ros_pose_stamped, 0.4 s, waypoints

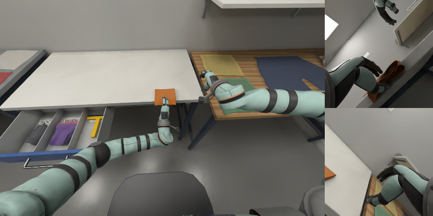R 549 -222 954, 53 1 -85, 85 1 53, 52, tips 13 7 104, 17 71 105, 4 71 105. L 543 -45 821, 95 -2 -31, -31 1 -95, 29, tips 13 -19 104, 17 -60 106, 4 -60 105. Base. Head -3 45. Camera 163 -6 1313, 57 -4 -82, -5 -100 1
right_pose: {position: {x: 0.5493, y: -0.2219, z: 0.9535}, orientation: {x: 0.676, y: 0.683, z: 0.196, w: 0.194}}
right_gripper: {position: 0.0519}
right_thumb: {thumb_x: 0.0127, thumb_y: 0.0070, thumb_z: 0.1042}
right_index: {index_x: 0.0174, index_y: 0.0714, index_z: 0.1052}
right_middle: {middle_x: 0.0037, middle_y: 0.0715, middle_z: 0.1051}
left_pose: {position: {x: 0.5431, y: -0.0453, z: 0.8212}, orientation: {x: -0.565, y: 0.580, z: -0.419, w: 0.411}}
left_gripper: {position: 0.0288}
left_thumb: {thumb_x: 0.0131, thumb_y: -0.0186, thumb_z: 0.1044}
left_index: {index_x: 0.0174, index_y: -0.0600, index_z: 0.1056}
left_middle: {middle_x: 0.0035, middle_y: -0.0602, middle_z: 0.1051}
base: {forward: 0.0000, left: 0.0000, turn_left: 0.000}
head: {pan: -0.052, tilt: 0.787}

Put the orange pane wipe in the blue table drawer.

right_gripper: {position: 0.0520}
right_thumb: {thumb_x: 0.0127, thumb_y: 0.0067, thumb_z: 0.1041}
right_index: {index_x: 0.0174, index_y: 0.0708, index_z: 0.1052}
right_middle: {middle_x: 0.0038, middle_y: 0.0710, middle_z: 0.1051}
left_pose: {position: {x: 0.5409, y: -0.0450, z: 0.8238}, orientation: {x: -0.565, y: 0.580, z: -0.418, w: 0.412}}
left_gripper: {position: 0.0148}
left_thumb: {thumb_x: 0.0127, thumb_y: -0.0264, thumb_z: 0.1034}
left_index: {index_x: 0.0174, index_y: -0.0516, index_z: 0.1046}
left_middle: {middle_x: 0.0035, middle_y: -0.0560, middle_z: 0.1046}
base: {forward: 0.0001, left: 0.0001, turn_left: 0.000}
